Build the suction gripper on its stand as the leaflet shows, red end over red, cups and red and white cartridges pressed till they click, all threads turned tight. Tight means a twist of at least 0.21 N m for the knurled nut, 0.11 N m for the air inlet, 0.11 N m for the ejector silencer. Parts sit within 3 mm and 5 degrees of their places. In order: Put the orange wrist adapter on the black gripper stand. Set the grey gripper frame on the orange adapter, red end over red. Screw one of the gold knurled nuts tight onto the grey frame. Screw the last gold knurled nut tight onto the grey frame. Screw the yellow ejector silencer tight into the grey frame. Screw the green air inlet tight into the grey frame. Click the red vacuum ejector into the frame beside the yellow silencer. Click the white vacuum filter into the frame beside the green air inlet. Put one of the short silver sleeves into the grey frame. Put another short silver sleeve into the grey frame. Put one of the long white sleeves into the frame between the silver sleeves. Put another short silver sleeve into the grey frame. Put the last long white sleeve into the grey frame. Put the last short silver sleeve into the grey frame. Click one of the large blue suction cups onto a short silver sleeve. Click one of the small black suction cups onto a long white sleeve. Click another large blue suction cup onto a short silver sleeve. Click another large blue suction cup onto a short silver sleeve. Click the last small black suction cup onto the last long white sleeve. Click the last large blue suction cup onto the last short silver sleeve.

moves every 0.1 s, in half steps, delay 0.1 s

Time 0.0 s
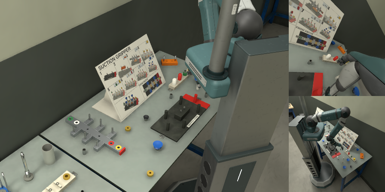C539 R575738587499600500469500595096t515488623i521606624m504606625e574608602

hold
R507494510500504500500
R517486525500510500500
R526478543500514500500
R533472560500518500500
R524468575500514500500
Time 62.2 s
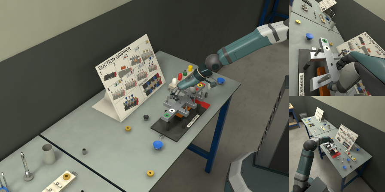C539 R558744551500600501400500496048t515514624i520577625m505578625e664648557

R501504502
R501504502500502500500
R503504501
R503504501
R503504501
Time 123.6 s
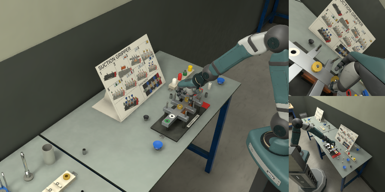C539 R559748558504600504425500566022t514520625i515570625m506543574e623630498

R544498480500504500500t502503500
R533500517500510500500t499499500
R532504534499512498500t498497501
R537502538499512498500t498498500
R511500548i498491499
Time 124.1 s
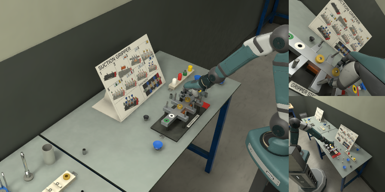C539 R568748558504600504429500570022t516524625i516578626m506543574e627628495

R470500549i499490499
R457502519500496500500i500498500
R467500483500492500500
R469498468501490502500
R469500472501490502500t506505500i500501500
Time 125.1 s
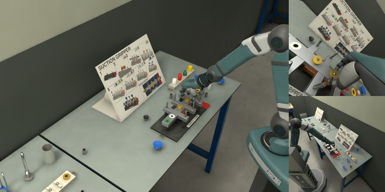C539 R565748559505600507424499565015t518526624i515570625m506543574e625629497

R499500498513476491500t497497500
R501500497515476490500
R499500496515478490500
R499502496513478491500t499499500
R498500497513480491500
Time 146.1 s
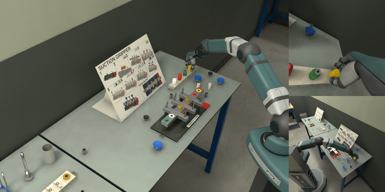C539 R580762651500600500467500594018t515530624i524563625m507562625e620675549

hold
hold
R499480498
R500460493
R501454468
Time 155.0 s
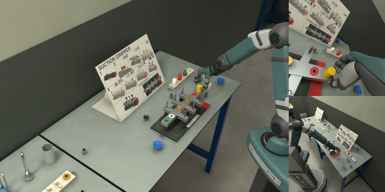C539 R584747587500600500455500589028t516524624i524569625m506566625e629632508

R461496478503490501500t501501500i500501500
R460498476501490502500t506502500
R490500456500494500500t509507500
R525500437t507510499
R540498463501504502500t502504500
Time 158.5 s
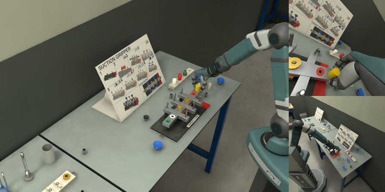C539 R582747582500600500451500587029t515525624i524570625m506569625e628631505

R507502474500498500500
R526502502499506498500m500494499
R540502517497510499500m500490498
R542502520497512499500m499488498
R513502542i498493499m499490497
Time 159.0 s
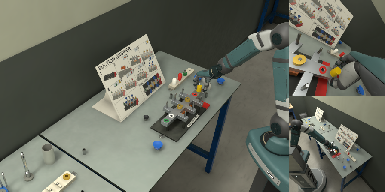C539 R584747579500600500452500588034t515525624i525575626m507574626e630630503

R479502562i498490498m500498499
R463502539500496500500i499495499m500502500
R463502496502492499500i500499500m500504501
R461498478503490501500i500501501m500503501
R462500480501492502500t506501501
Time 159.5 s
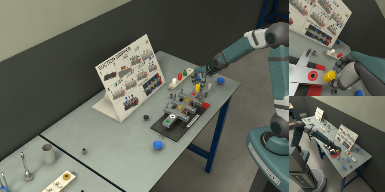C539 R581748587500600500452501588028t510524624i523567625m506567625e627633509

R495500482500498500500t512504500
R530500480500506500500t517509501
R533500488t510509499
R517500496t501502500
Rt497499500
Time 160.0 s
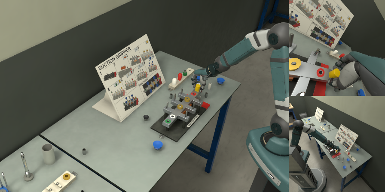C539 R581747582500600500451500587028t518526624i523569626m506569625e628631506

hold
hold
hold
Rt499498500i500501500
Rt499491502i499511502m499493496
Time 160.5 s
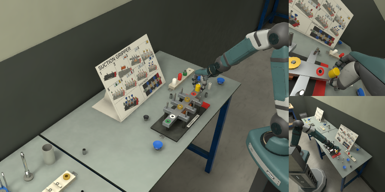C539 R582747582500600500451500587029t516525624i524569626m506569625e628631506

Rt499478502i497523502m499479478
Rt500469499i493531498m499476461
Rt500472497i493526496m499480458
Ri498516496m499487465
Ri498507498m501495483
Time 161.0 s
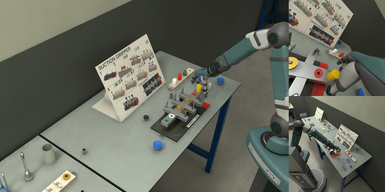C539 R582748583500600500452501587066t515493624i517602625m505545587e628631506

Rt500497499i498502499m501499493
Ri497500500m500500496
Rt500515501i498488502m500500497
Rt500516501i499488501
Rt500515501i500487501
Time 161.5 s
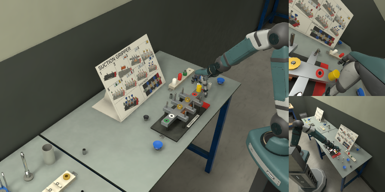C539 R582747582500600500451500587061t515495624i515599625m506544574e628631506

Rt500511500i500489500
Rt500513500i500488500
Rt500513500i500489500
Rt500511500i500489500
Rt500509500i500488500
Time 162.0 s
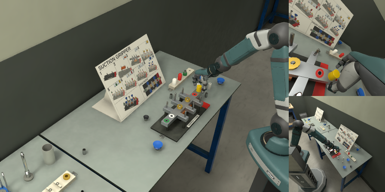C539 R582747582500600500451500587032t515515625i515581626m506544574e628631506

Rt501500500i500497500
Rt501506499i501492499m500500498
Rt500499500i500498500m501500500
Rt500506499i501492499m500500499
Rt499501500i499499500m500500501
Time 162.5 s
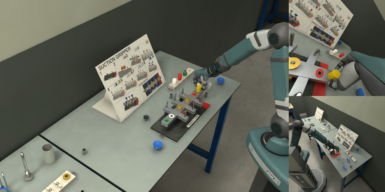C539 R582747582500600500451500587021t516522624i516571625m506544573e628631506

Rt500505499i500495499m499500500
Rt500500501i499502500m500500501
hold
hold
Rt500499500
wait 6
R499500498502496499500
R497500499506488494500
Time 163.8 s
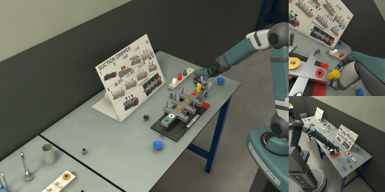C539 R582747582500600500451500587019t515523625i515570625m506544574e628631506

R497500499509480489500
R496500498511476488500
R496500498511476488500
R496500498511476488500
R494500499511476488500
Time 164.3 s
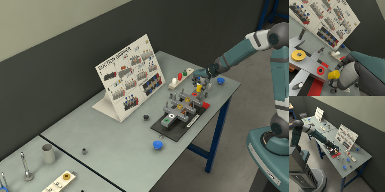C539 R581747582509599509437498577019t515523625i515570625m506544574e628631505

R494500499513476487500
R496500498511478488500
R496500498511480488500t500501500
R497500499508484490500
hold
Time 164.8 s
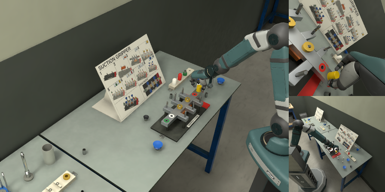C539 R581747583517596523421499562020t516522625i515570625m506544574e627631505

hold
Rt499502499
hold
R497500499
Rt499503499
Rt500503500
R500500500t500503500
hold
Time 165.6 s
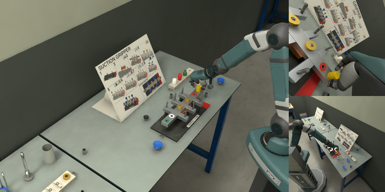C539 R580748582518595524419500559019t515523624i515570625m506544574e627631505

hold
R503500498t501500500i500496500
R507500493
hold
R503500498i500496500
hold
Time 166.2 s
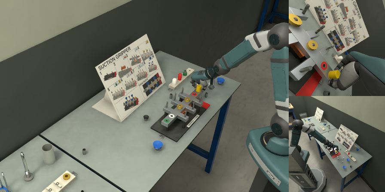C539 R581747582519595525420500559017t515523624i515566625m506544574e628631504

Ri500501500
Rt500506499i501496499m500500499
Rt501514497i502488497m500500497
Rt502521494i503481493
Rt502519494i503481493m500500497
Rt501519494i502481493m500500497
Rm500500497
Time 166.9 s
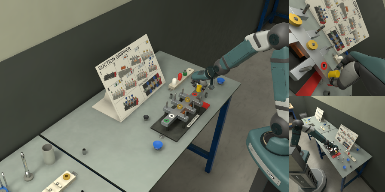C539 R581748582519595525420500559009t516529623i516563624m506544571e628631504

Rm500500497
Rm500500497
hold
Rm500500497
hold
Rm500500497
hold
R500500500501502502500
R501500502496512508500m500501499
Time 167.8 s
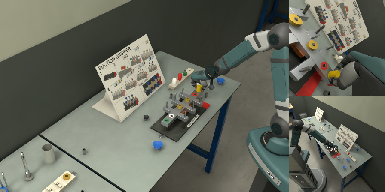C539 R581748581519595524420500559009t515529623i515563624m507544564e628631504

R502498503490522514500
R502498503488528518500
R505500504488528518500
R505500504488528518500
R505500504488528518500
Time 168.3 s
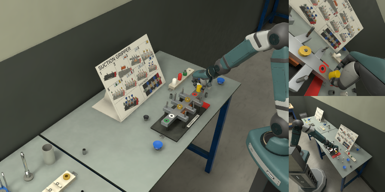C539 R581748581510599514433497574010t512529623i515563624m507545563e628631504

R505500504488528518500t507519494
R505500504488528518500
R507500503489530519500
R507500503489530519500
R507500503489528517500
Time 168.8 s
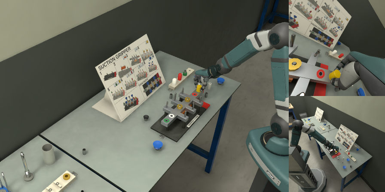C539 R581748582495600502455496589009t510530623i515562624m507545563e629631505

R506500501489526517500t510519495i503482494
R506500501491524516500
R506502501493520512500
R504502499494512506500t512519494
R503502501
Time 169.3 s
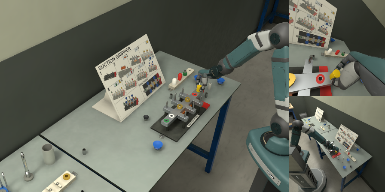C539 R582747582481598496477499597009t510530623i516562625m507545563e629631505

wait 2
Rt506510498i501491497
R503500501500500500500t499500500i500499500
Rt500498500i500502500
Rt500496500i500504500
Rt501496500i500504500
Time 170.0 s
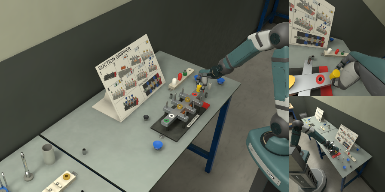C539 R582747582480598495478500598011t510529623i516564625m507545563e629631505

hold
R500500500t501498500m500499502
Rt503498500i500502500m500499506
R500500500503494498500t503498501i499502500m500498507
R497500499506486491500t503499501m500499507
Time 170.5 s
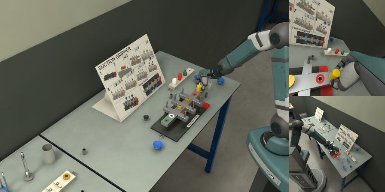C539 R582748582480598496478500598017t512524623i516569625m507544566e629631505

R497498499507478486500m500500506
R497498499511474483500t502500500m500500502
R496500498512472482500m500500502
R495500496511472483500m499501502
R496500498511472483500
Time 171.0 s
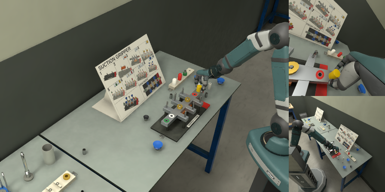C539 R582748582495600502457496590018t515523624i515570625m507543573e629631505

R496500498512472482500
R496500498512472482500
R498500497511474483500
R498500497511474483500
R496500498512472482500
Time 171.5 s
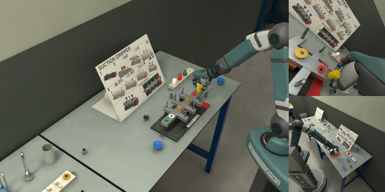C539 R582748582509599513434496575019t515523624i515570625m506544574e628631505

R496502498511474483500
R498502497509476484500
R498500497508482490500
R499500498504492495500
hold
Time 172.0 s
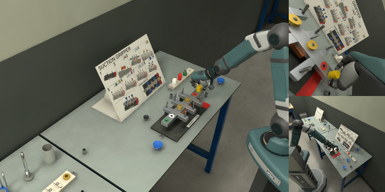C539 R581748581518595525420500560019t515523624i515570625m506544574e628631504

hold
R502498499t500504500i500496500
R503498498
Rt500504500i500496500
Rt500504500i500496500
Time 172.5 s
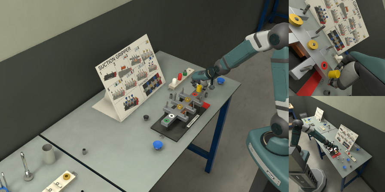C539 R582747581519595525420500560014t515526624i515567625m506544574e628631504

Ri500496500
Rt500503500i500498500
Rt500499500i500499500
Rt501507498i501492498m500500499
Rt501515496i502483495m500500497
Rt502521493i503478492
Rm500500497
Rt502521493i504478492m500500497
Rm500500497
Rm500500497
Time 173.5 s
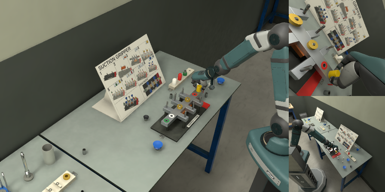C539 R582748581519595525420500560008t515531624i515564625m506544571e628631504

Rm500500497
hold
Rm500500497
hold
Rm500500497
R500500500498502501500
R501500502496512508500
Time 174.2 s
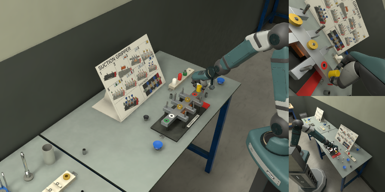C539 R582748581518595524420500560008t515531624i516564625m506544564e628631504

R501500502490522514500m500501499
R501500502488526518500
R504498502488528518500
R504498502488528518500
R504500502488528518500
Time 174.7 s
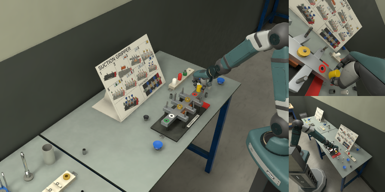C539 R582748581509599512435496576008t512531624i516564625m506545563e628631504

R505500504488528518500t508521493i502479492
R505500504489528517500
R507500503491528518500
R508500504488530518500t512521493
R508500504488530518500
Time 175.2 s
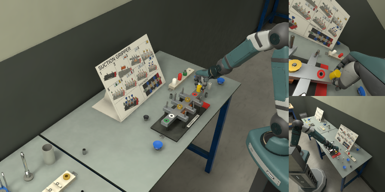C539 R581748581494600501457496590008t508531623i515564625m506545563e629631505

R509500503489528517500
R509500503491524516500t514522493i503480493
R509500503493520512500
R508500502494512506500
hold
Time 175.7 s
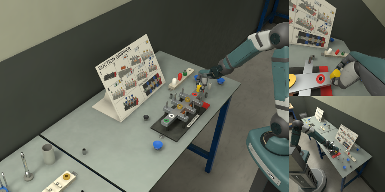C539 R582747582480598496478500597008t510531624i515563625m506545563e629631505

R506500501500502500500
hold
Rt512520494i502485495
Rt511515496i501491497m500499503
Rt509498502i501507502m500496520
Rt502474503i503524503m499515550
